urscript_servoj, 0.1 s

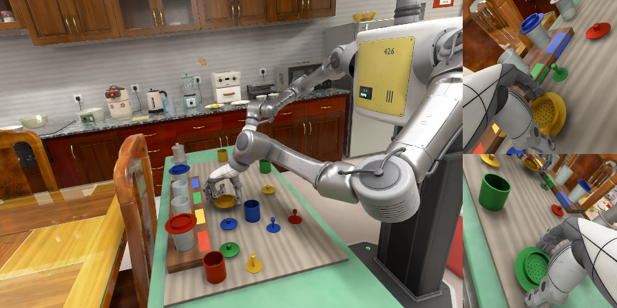R joints -2 71 -23 126 58 -45 4, 478 -371 25, 1 1 -100, 78 62 2, 76, tips 11 3 134, 26 94 135, 7 95 135, -11 45 61. L joints 49 29 -63 99 29 -65 47, 657 -6 42, 2 -1 -100, -86 50 -2, 75, tips 11 -3 134, 26 -95 136, 7 -94 135, -11 -45 61. Torso joints 733. Base. Camera 732 712 485, -14 -92 -37, -97 20 -11
servoj([-0.0286, 1.2319, -0.3978, 2.1977, 1.0044, -0.7870, 0.0645]) # right
rq_move(68) # right
set_thumb([0.011, 0.003, 0.134]) # right
set_index([0.026, 0.094, 0.135]) # right
set_middle([0.007, 0.095, 0.135]) # right
set_ring([-0.011, 0.045, 0.061]) # right
servoj([0.8617, 0.4993, -1.1013, 1.7324, 0.5073, -1.1391, 0.8277]) # left
rq_move(71) # left
set_thumb([0.011, -0.003, 0.134]) # left
set_index([0.026, -0.095, 0.136]) # left
set_middle([0.007, -0.094, 0.135]) # left
set_ring([-0.011, -0.045, 0.061]) # left
set_torso([0.733])
set_base([0.000, 0.000, 0.0000])

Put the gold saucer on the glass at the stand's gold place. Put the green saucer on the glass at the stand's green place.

servoj([-0.0301, 1.2295, -0.3977, 2.1943, 1.0059, -0.7804, 0.0598]) # right
rq_move(105) # right
set_thumb([0.011, 0.018, 0.134]) # right
set_index([0.025, 0.090, 0.135]) # right
set_middle([0.007, 0.091, 0.135]) # right
set_ring([-0.011, 0.046, 0.060]) # right
servoj([0.9310, 0.5321, -1.0699, 1.7686, 0.5936, -1.1885, 0.8197]) # left
rq_move(106) # left
set_thumb([0.012, -0.017, 0.134]) # left
set_index([0.025, -0.088, 0.136]) # left
set_middle([0.007, -0.090, 0.135]) # left
set_ring([-0.011, -0.046, 0.061]) # left
set_torso([0.732])
set_base([0.000, 0.000, 0.0006])
